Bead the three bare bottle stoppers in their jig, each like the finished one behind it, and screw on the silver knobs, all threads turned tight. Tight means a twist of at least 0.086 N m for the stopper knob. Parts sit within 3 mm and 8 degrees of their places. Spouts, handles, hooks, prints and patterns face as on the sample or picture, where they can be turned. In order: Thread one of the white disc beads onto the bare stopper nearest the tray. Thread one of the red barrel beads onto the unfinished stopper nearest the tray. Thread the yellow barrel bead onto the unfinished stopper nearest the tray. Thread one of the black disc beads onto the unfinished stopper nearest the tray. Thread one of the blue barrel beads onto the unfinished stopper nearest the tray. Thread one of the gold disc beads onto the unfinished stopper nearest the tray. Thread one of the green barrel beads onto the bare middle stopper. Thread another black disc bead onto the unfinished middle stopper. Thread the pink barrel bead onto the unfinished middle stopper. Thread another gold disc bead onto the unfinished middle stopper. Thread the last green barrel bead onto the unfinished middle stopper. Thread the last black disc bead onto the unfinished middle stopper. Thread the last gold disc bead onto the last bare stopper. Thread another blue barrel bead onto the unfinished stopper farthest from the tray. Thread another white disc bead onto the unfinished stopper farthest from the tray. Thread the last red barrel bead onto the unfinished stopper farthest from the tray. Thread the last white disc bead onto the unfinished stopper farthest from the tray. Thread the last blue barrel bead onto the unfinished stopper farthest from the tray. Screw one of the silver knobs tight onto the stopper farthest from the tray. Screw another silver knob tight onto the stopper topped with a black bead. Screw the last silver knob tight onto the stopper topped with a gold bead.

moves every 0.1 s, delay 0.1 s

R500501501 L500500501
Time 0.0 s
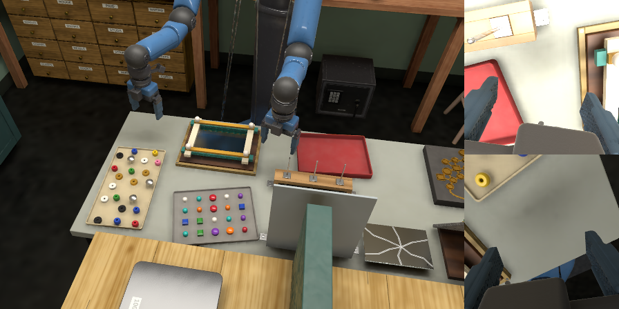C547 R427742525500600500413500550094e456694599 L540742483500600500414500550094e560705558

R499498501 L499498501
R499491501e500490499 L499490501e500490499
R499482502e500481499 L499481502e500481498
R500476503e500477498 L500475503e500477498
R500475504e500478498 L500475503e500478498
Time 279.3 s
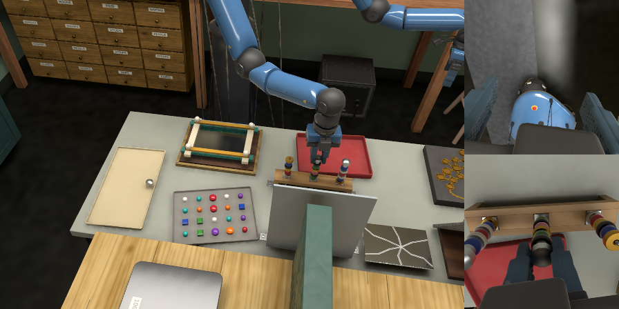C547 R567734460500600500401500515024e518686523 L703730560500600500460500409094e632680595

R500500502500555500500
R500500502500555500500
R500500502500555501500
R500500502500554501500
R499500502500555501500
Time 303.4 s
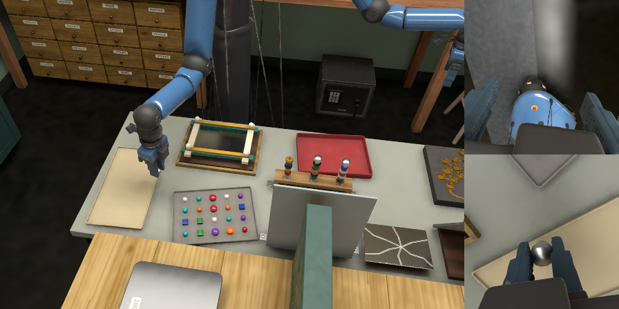C547 R444749463500600500459500409024e474699540 L703730560500600500460500409094e632680595

R542482502500482499500
R543485502500482499500
R544487501500482500500
R545488502500482500500
R546490502499482499500
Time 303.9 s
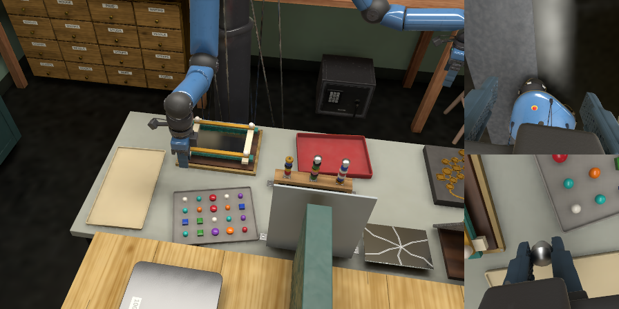C547 R467739463499600500492500400024e480700543 L703730560500600500460500409094e632680595

R546491502498482499500
R545492502498482500500
R545493502498482500500
R546493502498482499500
R546494502498482499500
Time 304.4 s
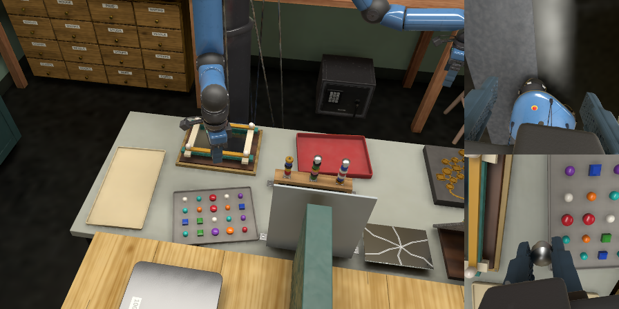C547 R492734463500600497527497404024e486701544 L703730560500600500460500409094e632680595

R546495502498482500500
R546495502499482500500
R546495501500482500500
R546496501500482500500
R546497502501482500500
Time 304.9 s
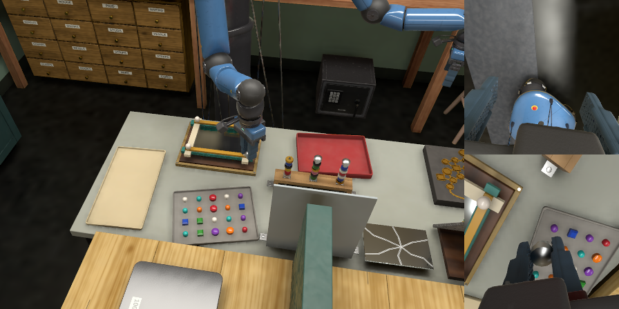C547 R517731463501600495558495419024e492699540 L703730560500600500460500409094e632680595

R546498503502483500500
R545498502502483501500
R541498502502484501500
R531499502502489501500
R520500502501494500500
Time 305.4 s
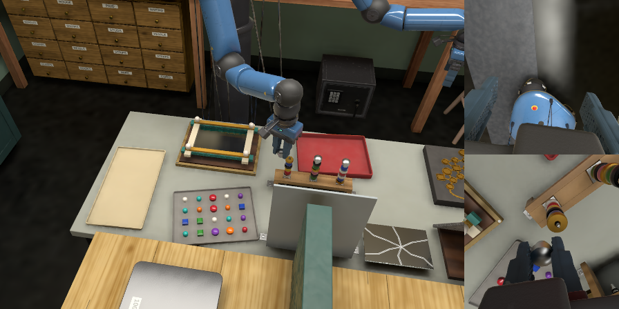C547 R541730463500600499581499442024e503695532 L703730560500600500460500409094e632680595

R509500502
R502500502500500500500
hold
hold
hold
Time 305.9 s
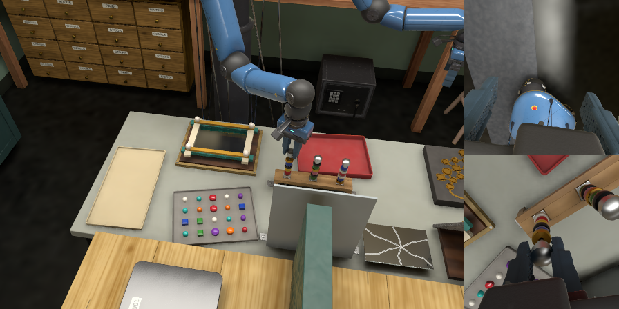C547 R546730463500600500584500446024e506694530 L703730560500600500460500409094e632680595

hold
R500502502
R500504502
R500505502
R500505502
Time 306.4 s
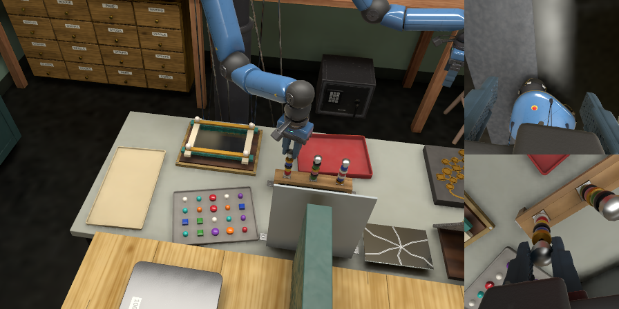C547 R546731463500600500584500446024e505694531 L703730560500600500460500409094e632680595

R500505502
R501505501
R501503501
hold
hold
